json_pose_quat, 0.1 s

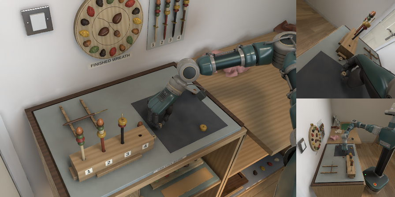R 497 -221 33, 0 0 -100, 49 87 0, 6, tips 14 34 124, 25 57 126, 6 54 124, -10 40 61, -21 40 55. Base. Camera 224 427 785, 33 -66 -67, -87 -49 5
{"arm": {"position": [0.497, -0.221, 0.033], "rotation": [0.002, -0.253, -0.967, 0.002], "gripper": 0.006, "thumb": [0.014, 0.034, 0.124], "index": [0.025, 0.057, 0.126], "middle": [0.006, 0.054, 0.124], "ring": [-0.010, 0.040, 0.061], "little": [-0.021, 0.040, 0.055]}, "base": [0.000, 0.000, 0.000]}

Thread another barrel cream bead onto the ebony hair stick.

{"arm": {"position": [0.497, -0.220, 0.047], "rotation": [0.001, -0.253, -0.968, 0.002], "gripper": 0.000, "thumb": [0.016, 0.045, 0.120], "index": [0.022, 0.049, 0.123], "middle": [0.006, 0.052, 0.123], "ring": [-0.010, 0.041, 0.058], "little": [-0.021, 0.040, 0.053]}}
